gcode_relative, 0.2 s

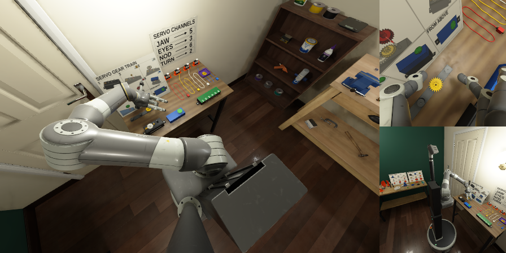R 628 58 78, 29 -38 -88, -75 -66 3, 71, tips 0 -48 176, 30 124 157, 0 46 178, -30 124 157. Base. Camera -7 123 821, 38 -24 -89, -54 -84 0

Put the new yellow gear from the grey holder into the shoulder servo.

G91 G1 X-3.8 Y24.0 Z-14.2 A0.1 B-0.1 C-0.7 S71.6
